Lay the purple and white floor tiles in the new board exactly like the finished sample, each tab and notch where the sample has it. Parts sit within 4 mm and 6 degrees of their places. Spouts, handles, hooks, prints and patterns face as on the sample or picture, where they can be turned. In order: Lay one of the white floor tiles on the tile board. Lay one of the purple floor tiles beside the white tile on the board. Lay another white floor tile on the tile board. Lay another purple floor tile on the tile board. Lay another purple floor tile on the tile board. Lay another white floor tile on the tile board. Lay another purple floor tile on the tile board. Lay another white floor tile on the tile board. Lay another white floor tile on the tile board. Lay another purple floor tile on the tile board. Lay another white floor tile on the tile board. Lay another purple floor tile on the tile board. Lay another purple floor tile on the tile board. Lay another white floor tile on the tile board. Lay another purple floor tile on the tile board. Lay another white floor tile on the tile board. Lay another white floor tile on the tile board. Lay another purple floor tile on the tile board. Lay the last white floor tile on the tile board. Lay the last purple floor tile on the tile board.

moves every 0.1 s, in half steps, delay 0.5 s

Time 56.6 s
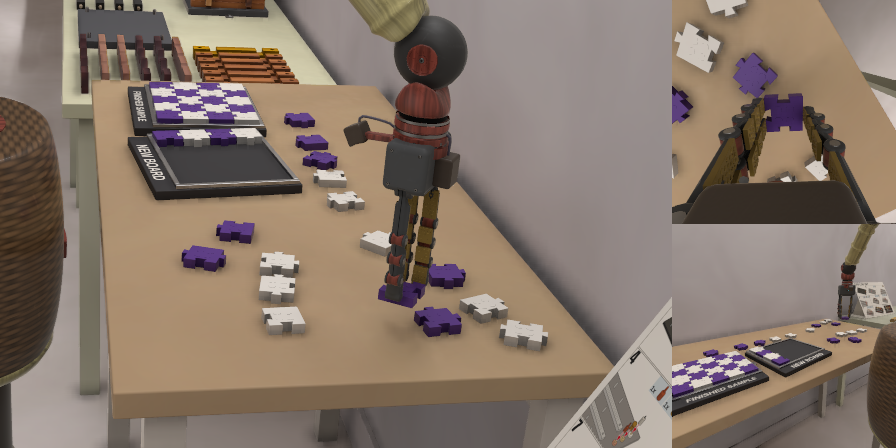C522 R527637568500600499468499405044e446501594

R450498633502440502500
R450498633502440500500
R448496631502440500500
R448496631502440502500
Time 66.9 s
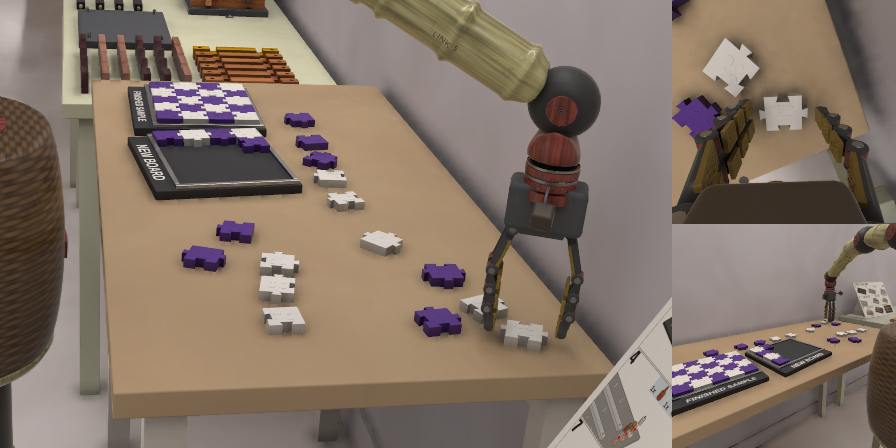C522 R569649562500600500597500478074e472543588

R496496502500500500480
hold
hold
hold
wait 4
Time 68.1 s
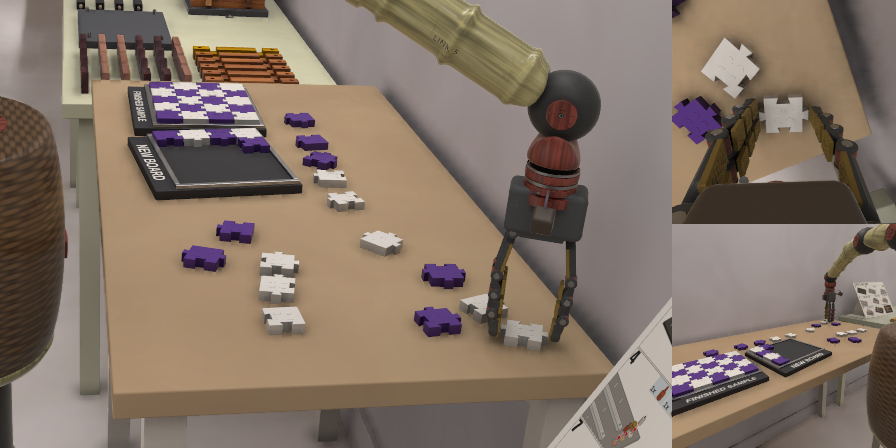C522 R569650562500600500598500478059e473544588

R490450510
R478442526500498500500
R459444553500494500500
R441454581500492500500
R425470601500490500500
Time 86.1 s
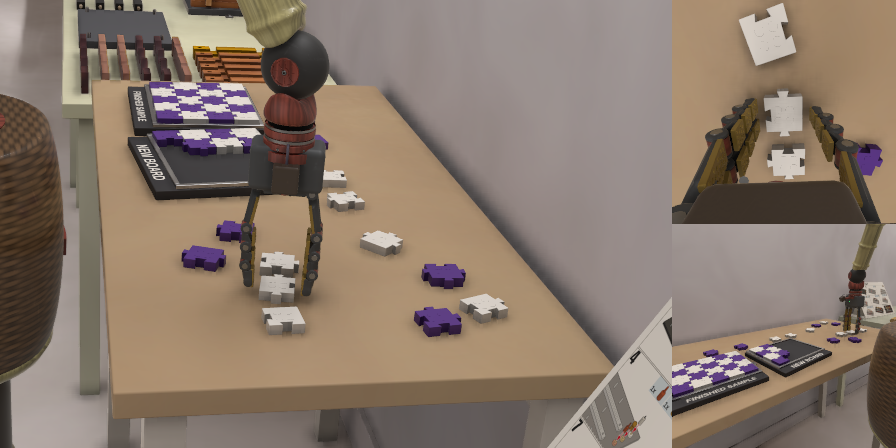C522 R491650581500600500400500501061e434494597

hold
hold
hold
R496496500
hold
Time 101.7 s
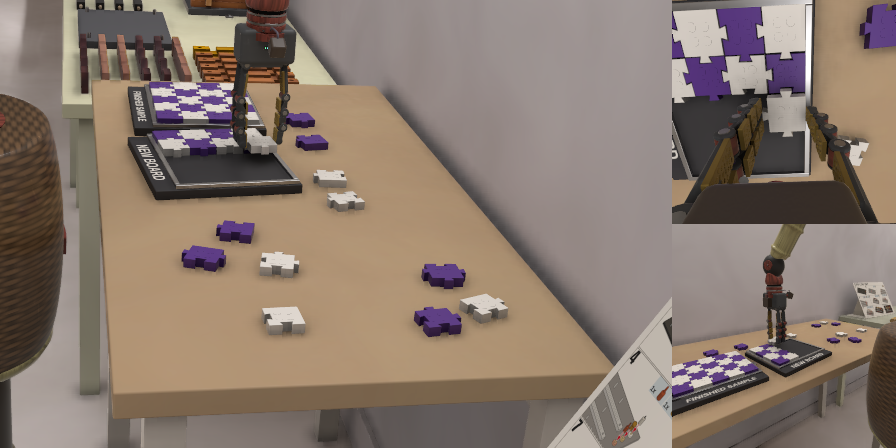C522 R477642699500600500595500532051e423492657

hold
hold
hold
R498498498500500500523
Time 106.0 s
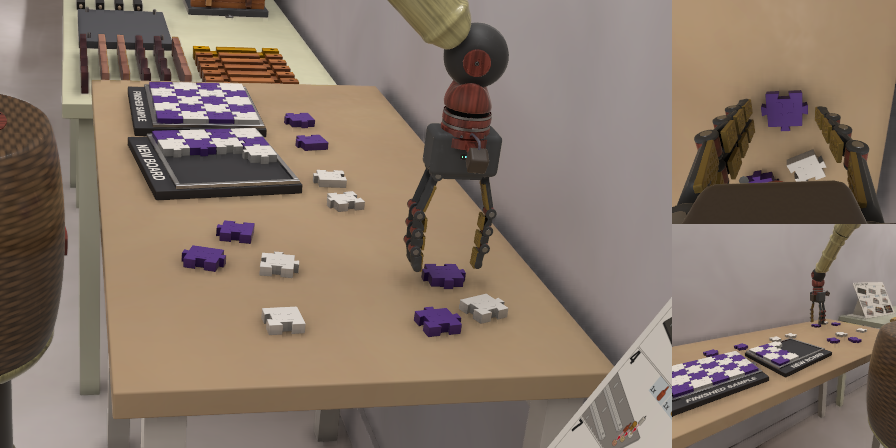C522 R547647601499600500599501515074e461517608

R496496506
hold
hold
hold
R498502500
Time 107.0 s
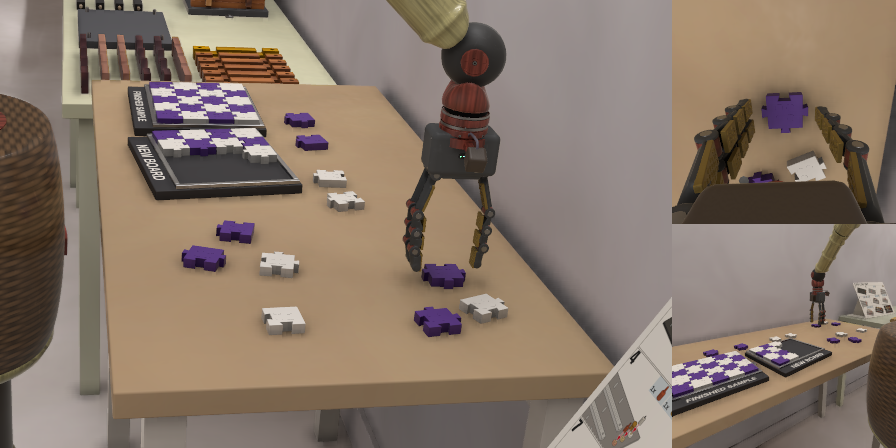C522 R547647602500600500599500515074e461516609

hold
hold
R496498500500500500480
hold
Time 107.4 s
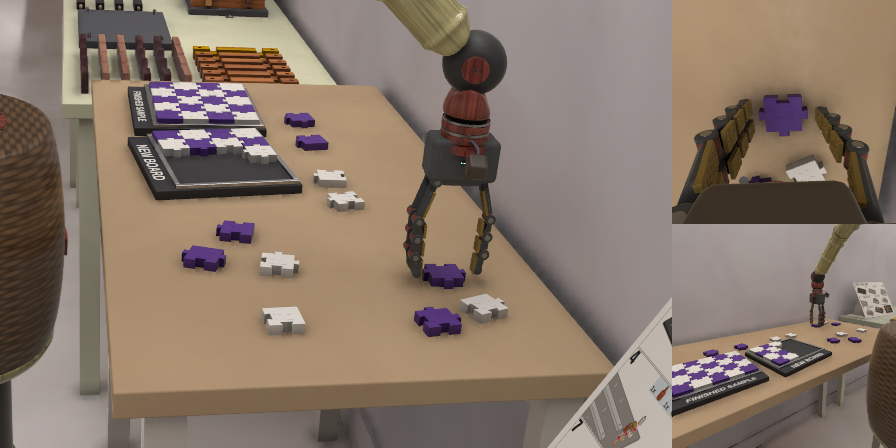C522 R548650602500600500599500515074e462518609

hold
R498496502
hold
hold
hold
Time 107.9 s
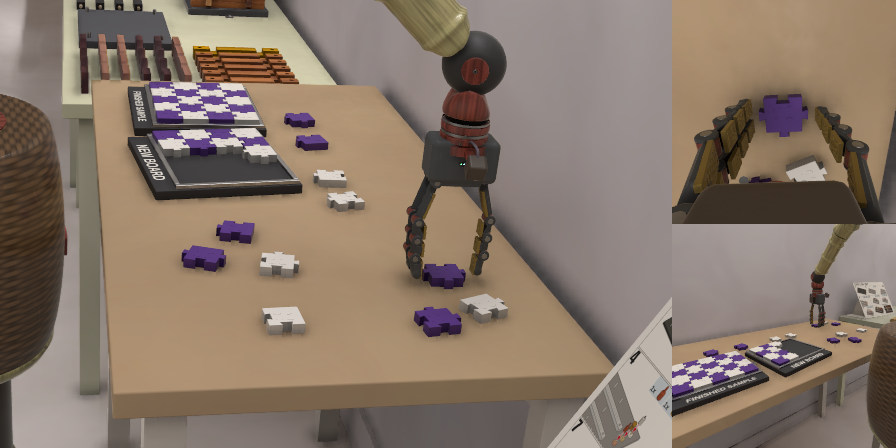C522 R547650602500600500599500515074e462518609

hold
R498492502
R498478502500500498495
R494458504
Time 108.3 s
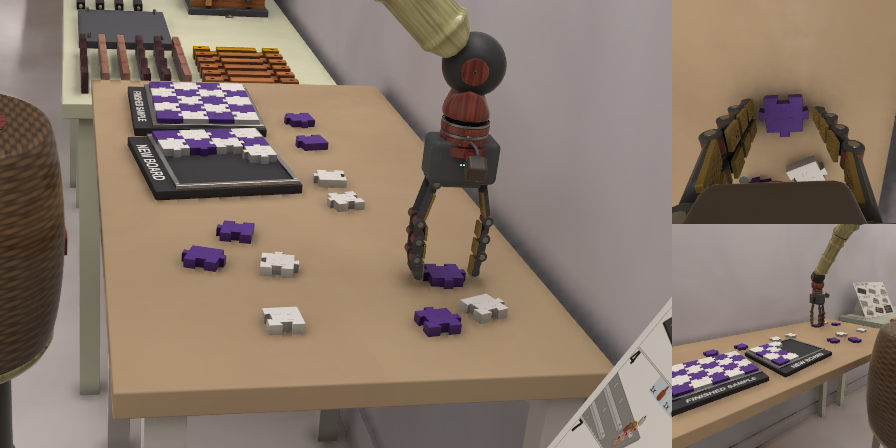C522 R547650602500600500599500515066e462518609

R484444516500506500500
R468442534500514500500
R445452563500526500500
R427464585500536500500
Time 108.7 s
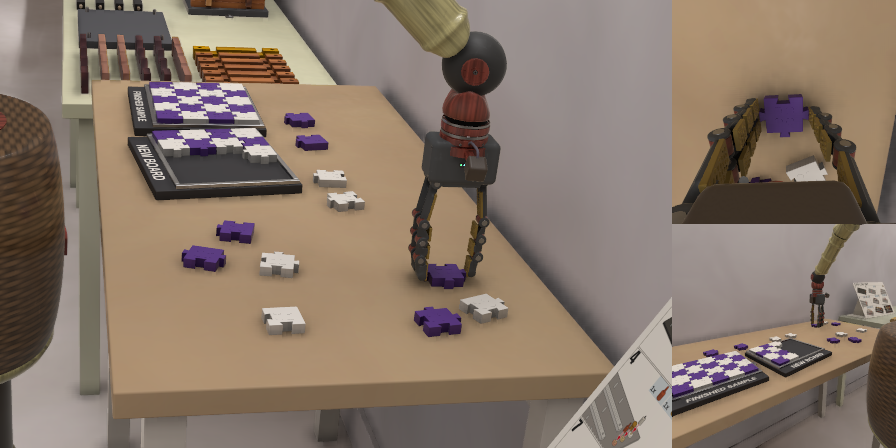C522 R547650602499600500599501515058e462518609

R415480599500540502500
R413490601500542502500
R413498601500542502500
R413496601502544502500
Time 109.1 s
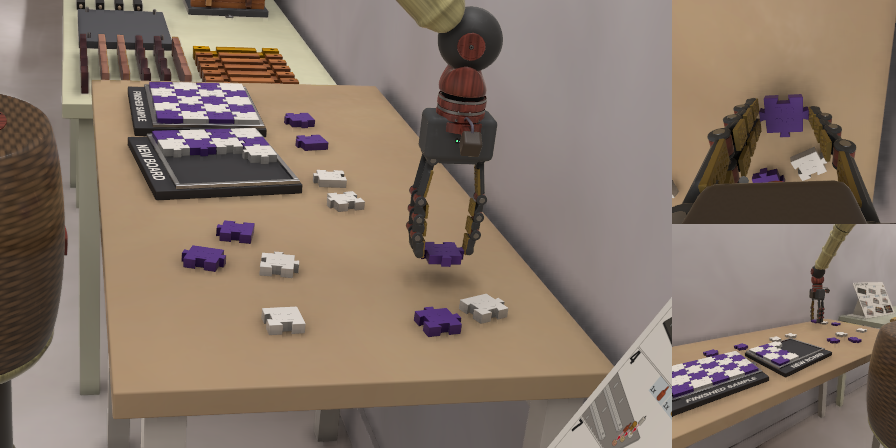C522 R545641605500600500599500511058e458511610

R411496601502544502500
R411496601502542502500
R413498601502542500500
R413498601502542500500
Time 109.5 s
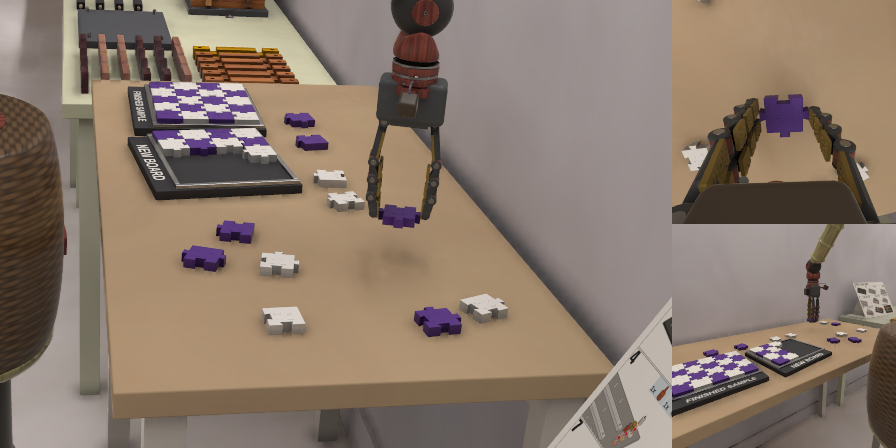C522 R529637623501600499599499484058e448500620

R413498601502544502500
R413498601502544502500
R413500599502542502500
R413502599502542500500
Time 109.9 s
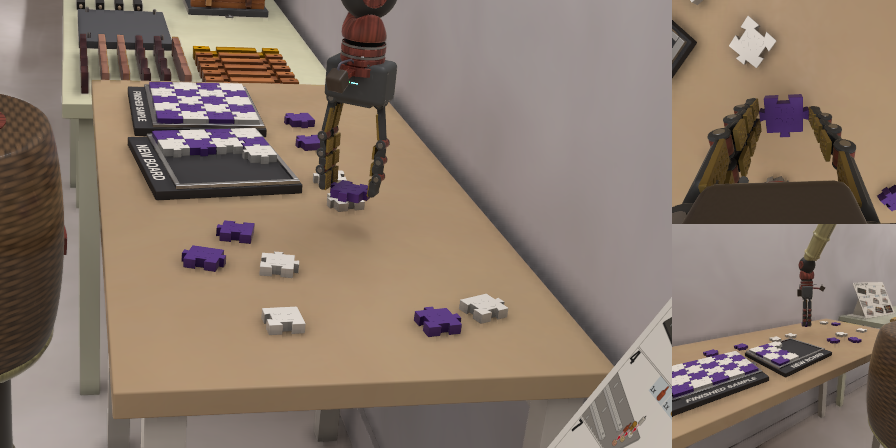C522 R510637646500600499588499453058e436492632

R415506599502542500500
R415512597502542502500
R423514589502538502500
R433514575502534502500
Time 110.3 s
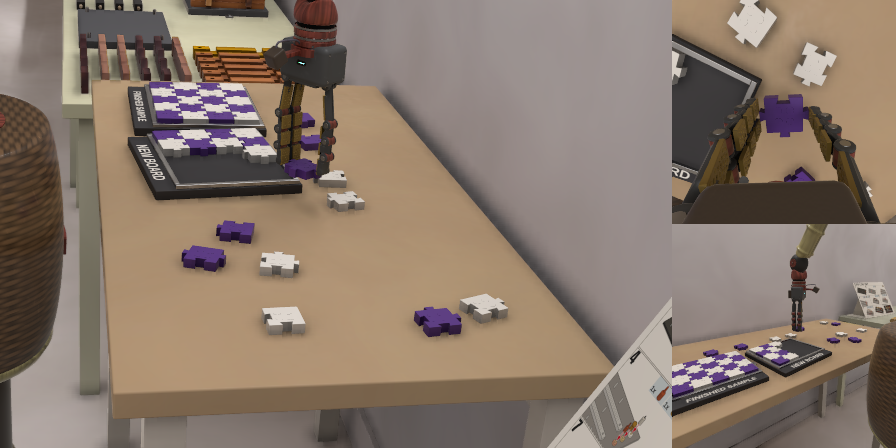C522 R495637663501600499572499431058e429490639

R453510553502524502500
R472506532502514502500
R488502514502506500500
hold
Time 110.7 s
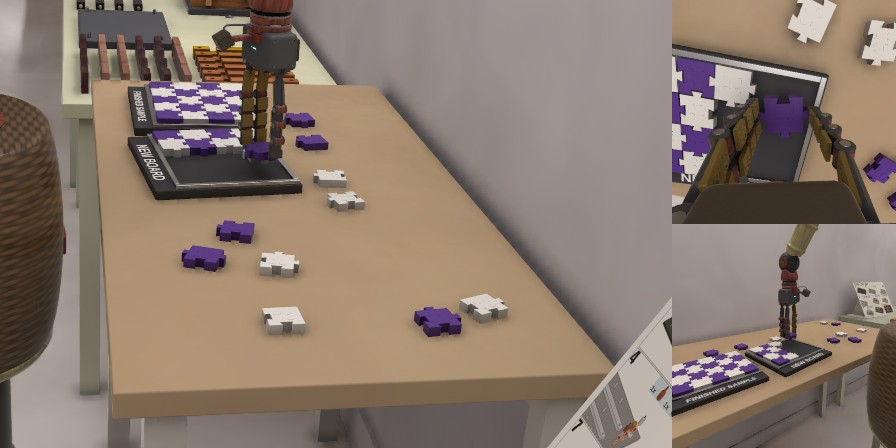C522 R476639686501600499546499411058e419489651

R498496498
hold
hold
hold
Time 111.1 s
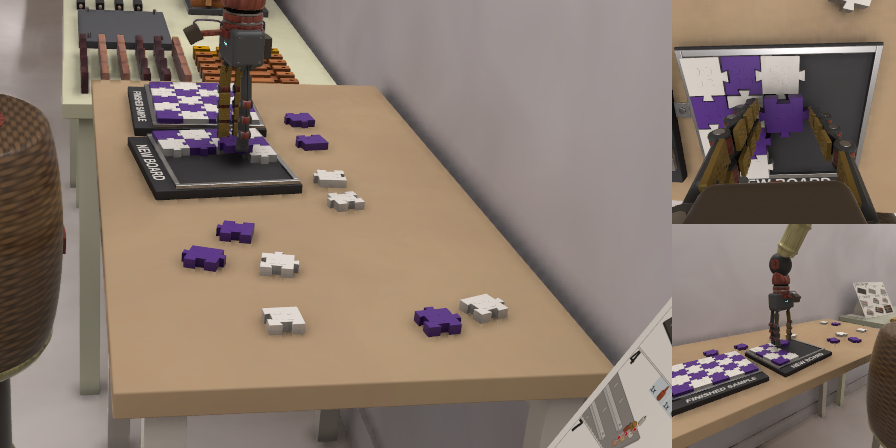C522 R468641696500600499533499406058e417489655

hold
R500496496
R502496494
hold
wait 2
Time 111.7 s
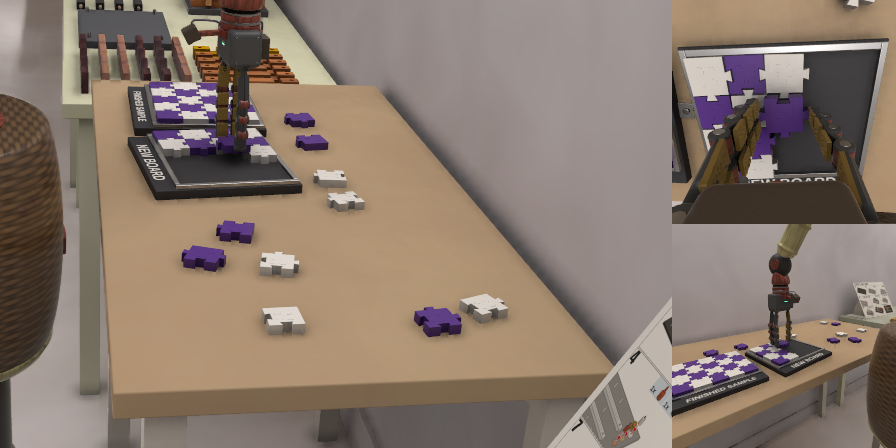C522 R467642696500600500532500405058e417489655

R498498498
R498500498
R496502496
R498504496
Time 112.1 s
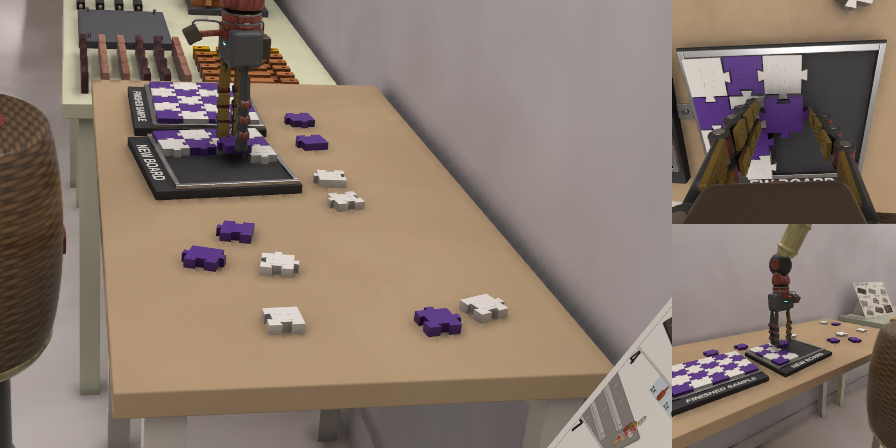C522 R468642696500600500532500405058e417489655

R498506496
R498506498
R498506498
hold
hold
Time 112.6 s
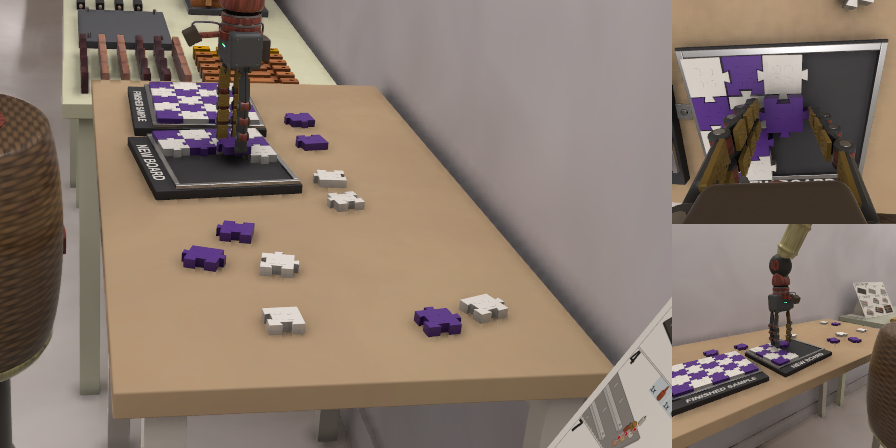C522 R467642696500600500532500405058e417490655

hold
hold
hold
R498498498500502500510
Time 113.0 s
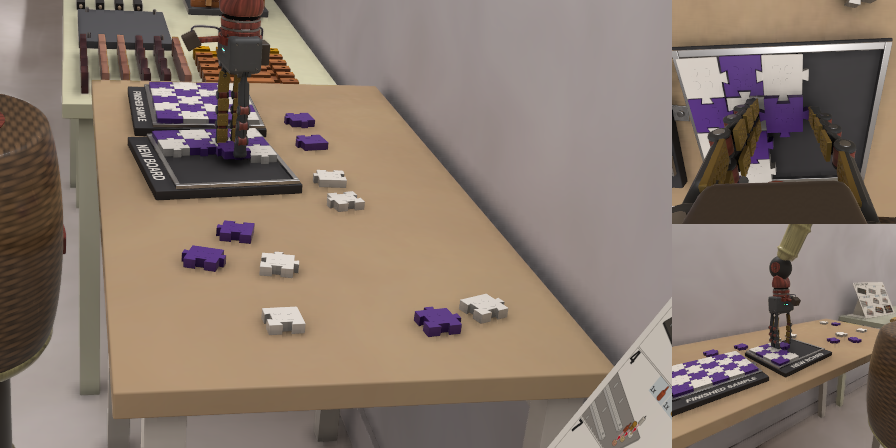C522 R467644696500600500532500405058e418491656

R498498498500502500508
hold
hold
hold
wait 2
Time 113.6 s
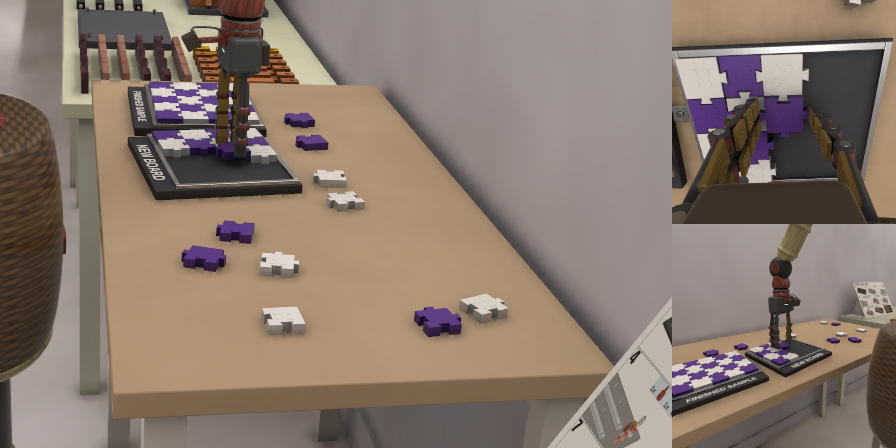C522 R467644696500600500532500405058e418491656

hold
R500492496
R502482496
R514474486500498500500
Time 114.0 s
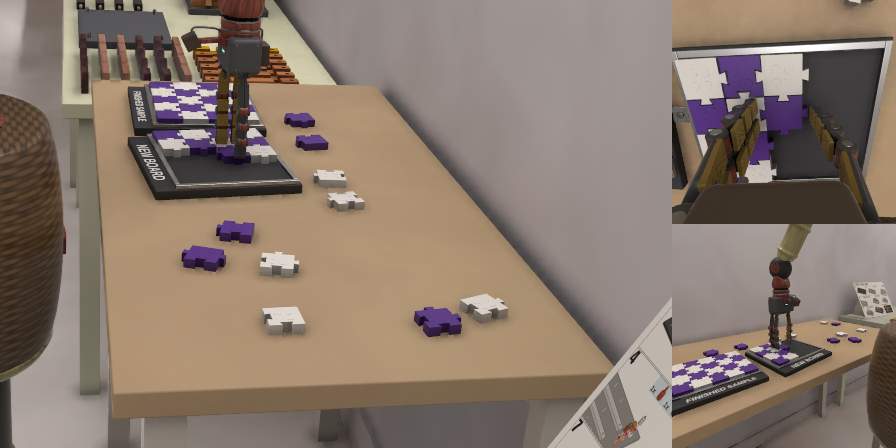C522 R467644696500600500532500405065e418491656

R534470472
R561472455502496500500
R583476439500496500500
R597486429500496500500
R601498427500494500500
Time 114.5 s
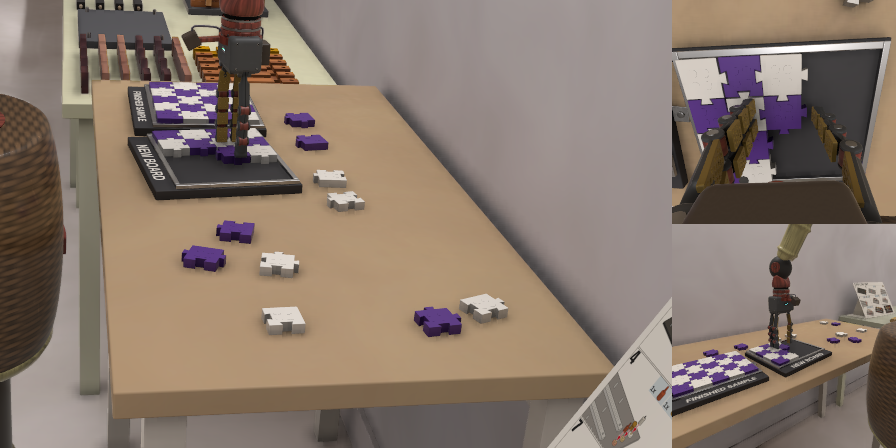C522 R468643695500600500532500405066e418490656

R599512427500494500500
R599520427498494498500
R593526431498496498500
R583530437498496498500
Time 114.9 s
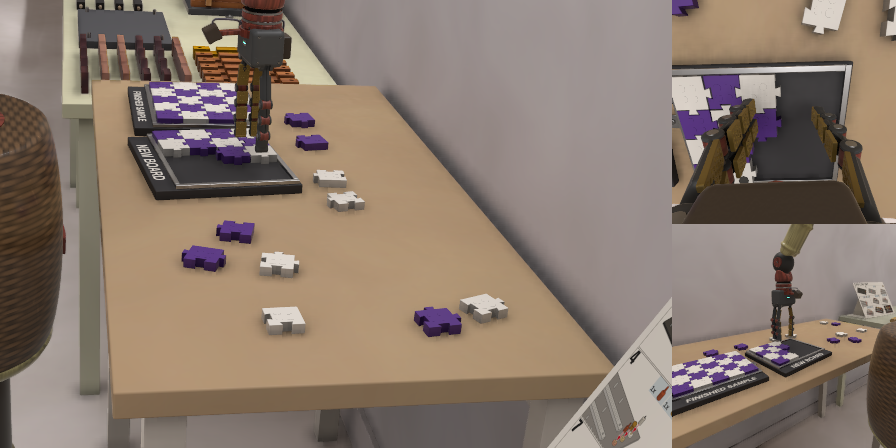C522 R478638688500600500534500406066e421489650

R565526451500496498500
R542520467
R522510482
hold
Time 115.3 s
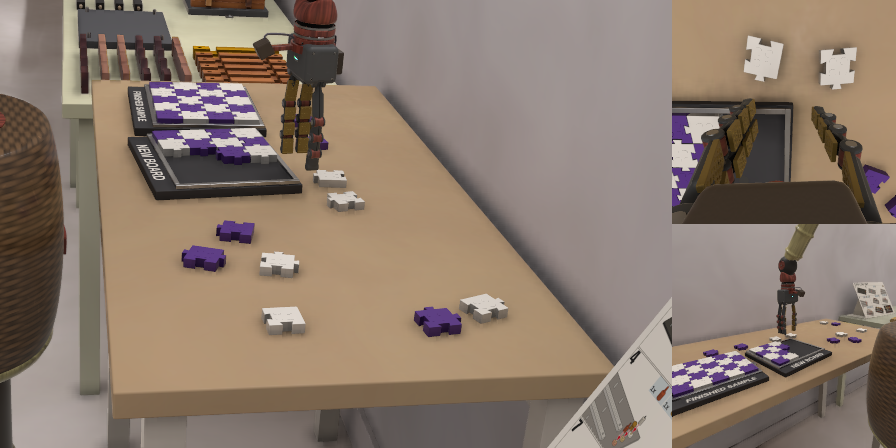C522 R499640674499600501538501407066e433494644

R500498498
hold
hold
R500504500
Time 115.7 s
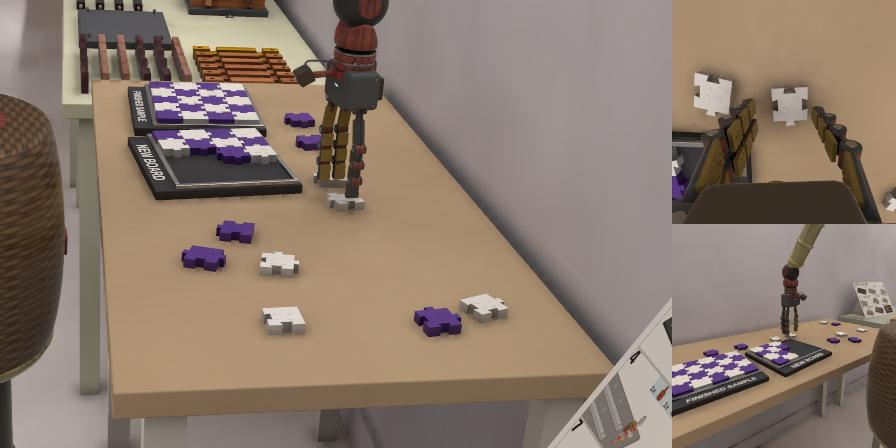C522 R513646663499600501540501408066e443502640

R502512500
R500514500
R500508498
R500500498
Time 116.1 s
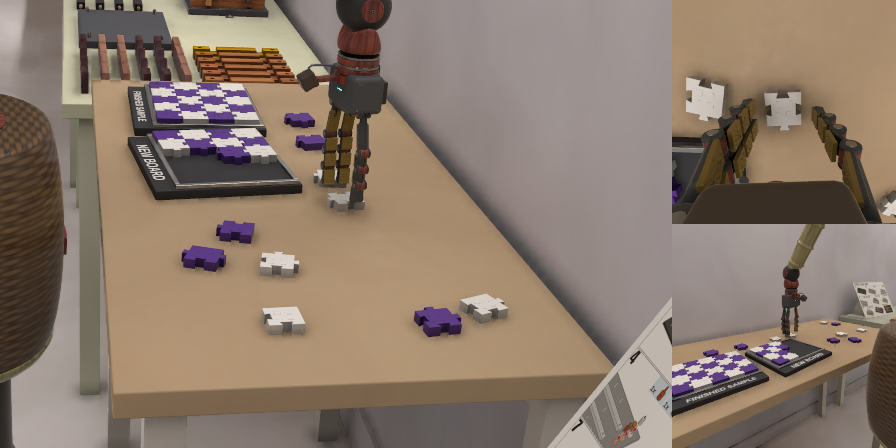C522 R514647663500600500540500408066e444502640

hold
hold
R498498498500498500474
hold
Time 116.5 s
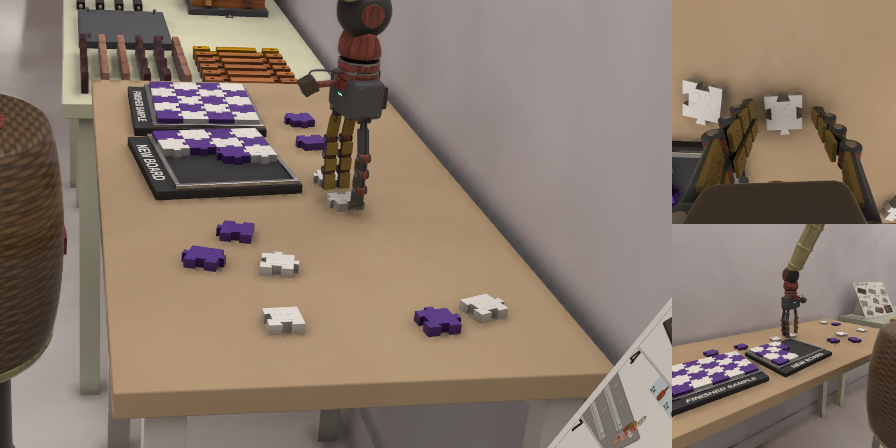C522 R514649663500600500540500408066e445504641

hold
hold
hold
hold
hold
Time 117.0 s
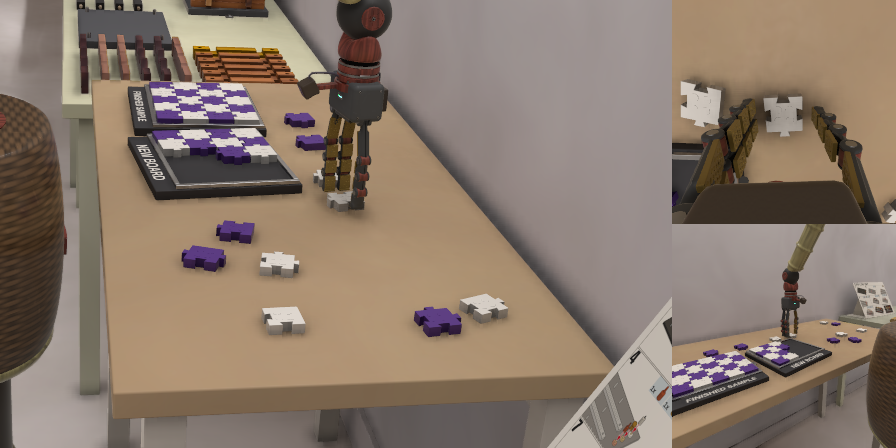C522 R514650663500600500540500408066e445504641

hold
R498486498500500500495
R498470498
R490452502500494498500
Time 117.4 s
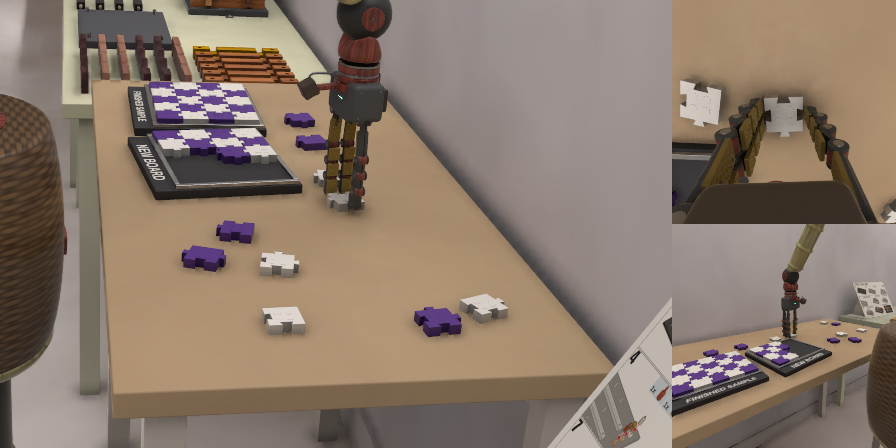C522 R514650663500600500541500409045e445504641

R474444510500482500500
R446448523500464500500
R419458537500442500500
R399474547500428502500
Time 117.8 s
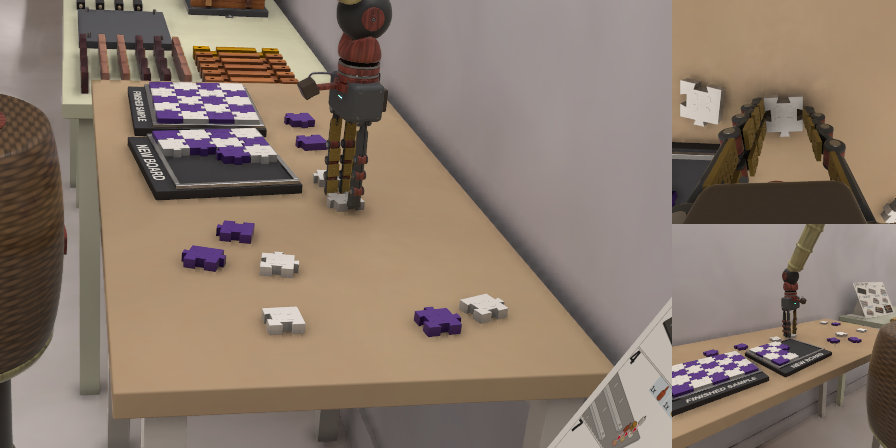C522 R514649663500600500541500409045e445504641

R393486551500422502500
R391498553500420502500
R389504550500418502500
R389506550500420502500
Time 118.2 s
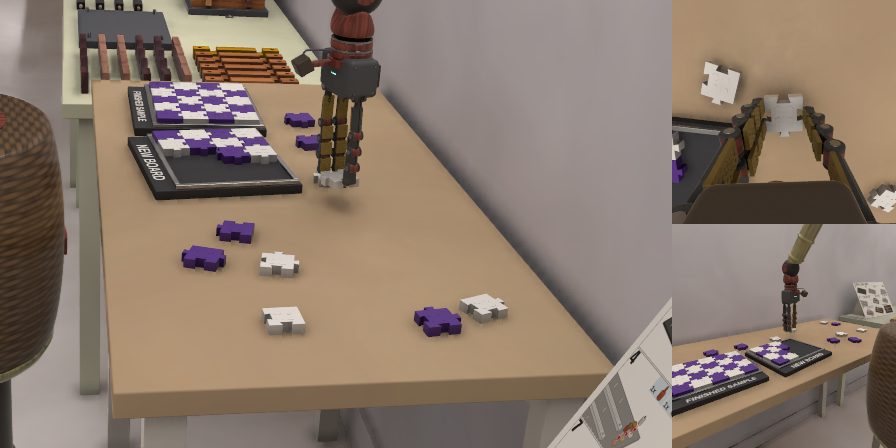C522 R507639666501600500555500417044e435494641

R389508551500420502500
R397510549502424502500
R407512543502432502500
R428512533502448502500
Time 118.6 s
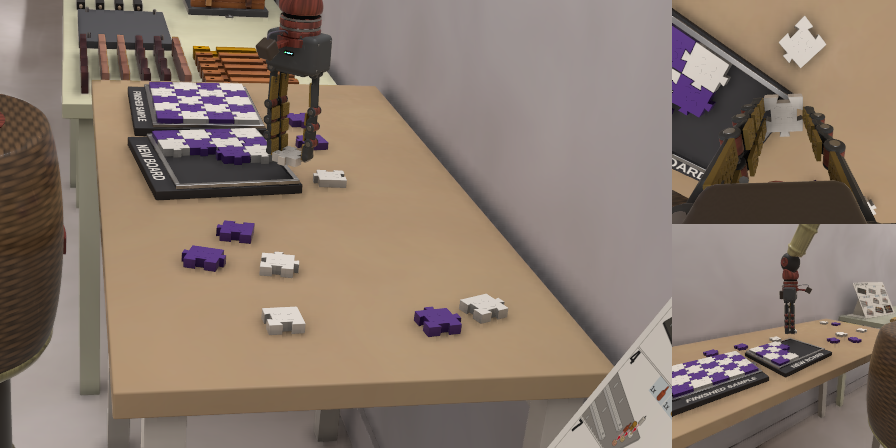C522 R489637676501600500587499451044e426489644

R452508521502464502500
R474504510502480502500
hold
hold
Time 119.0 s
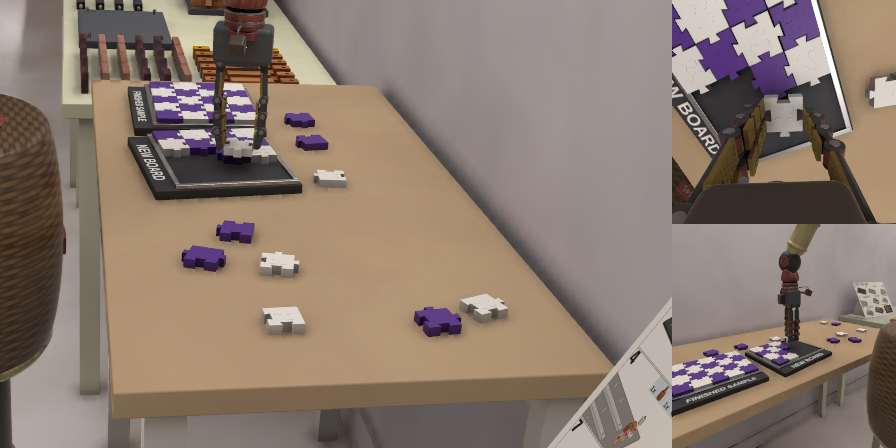C522 R467639686501600499600499504044e415486649

hold
hold
hold
R500498498
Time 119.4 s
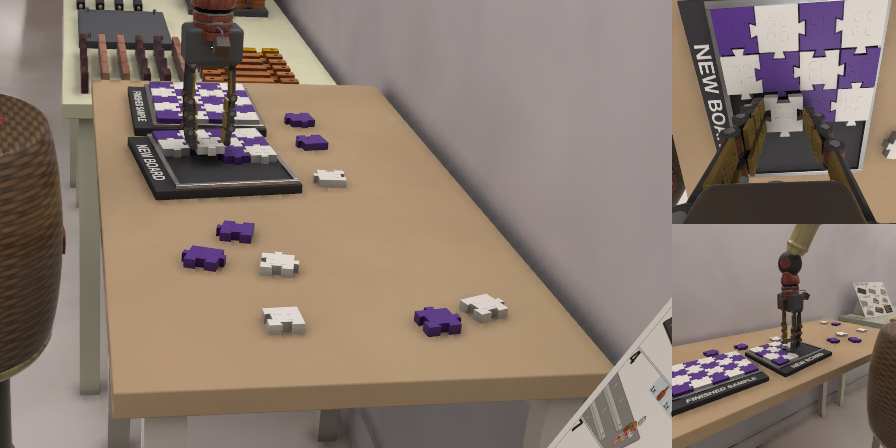C522 R456641692500600500595500532044e411486652

R500502498500498500500
R500504498
R500506498
R500508498
R498506498
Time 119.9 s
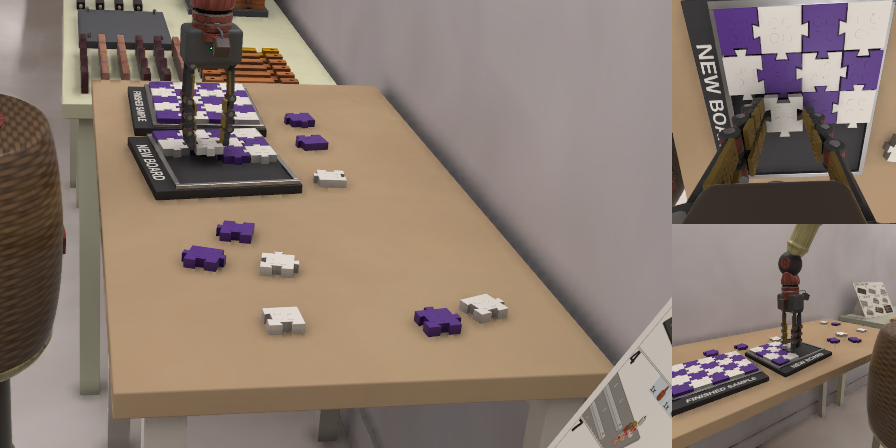C522 R456642692500600500595500532044e411486652

hold
hold
hold
hold
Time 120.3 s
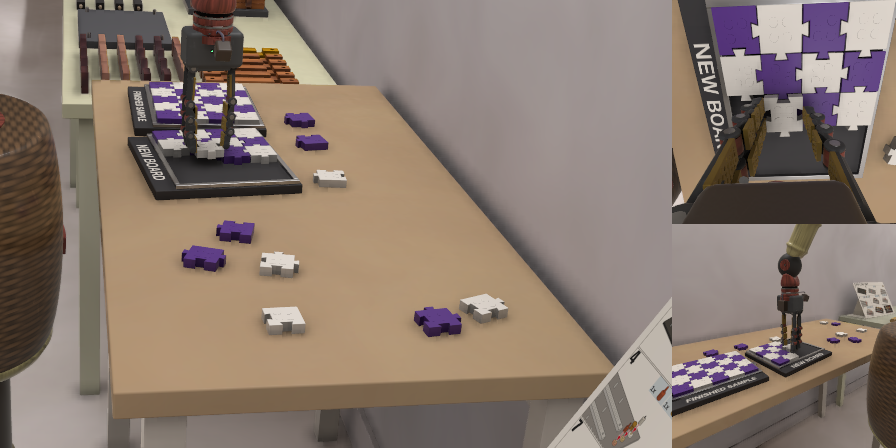C522 R457643692500600500594500533044e412487653

R500498498500500500523
hold
R498496496
hold
R498496496
hold
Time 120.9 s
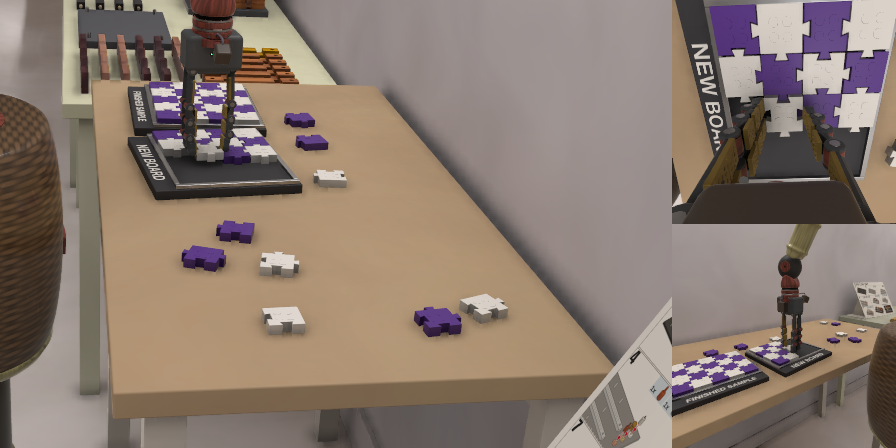C522 R456644692500600500594500533044e412487653

hold
hold
hold
R500488496
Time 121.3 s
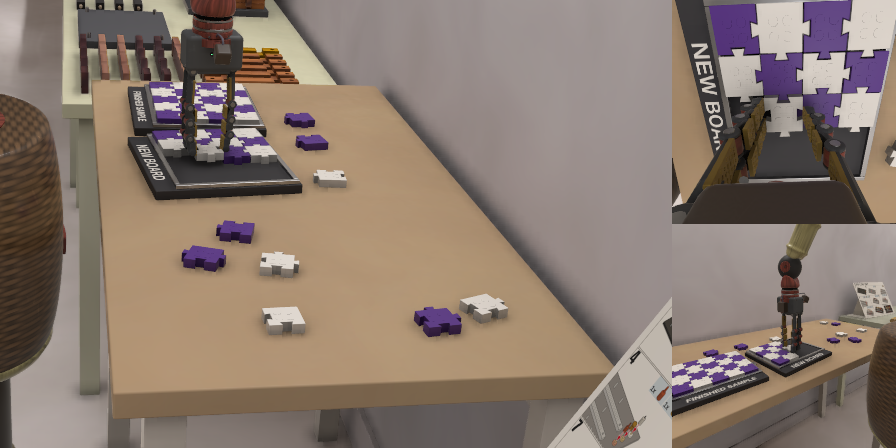C522 R456644692500600500594500533046e412487653

R500478490500502500500
R506470468500506500500
R511470442500510500500
R519476410500514500500
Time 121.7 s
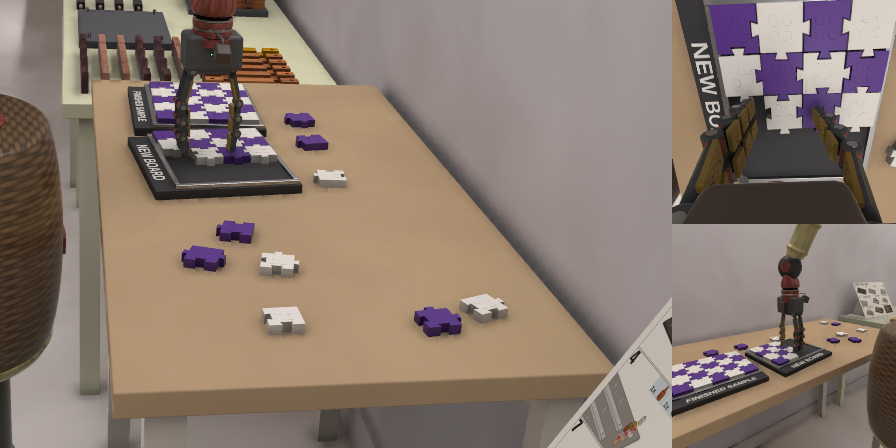C522 R457644692500600500594500533068e412487653

R525482390500518500500
R528490380500520500500
R528494380498520500500
R526504378498520500500
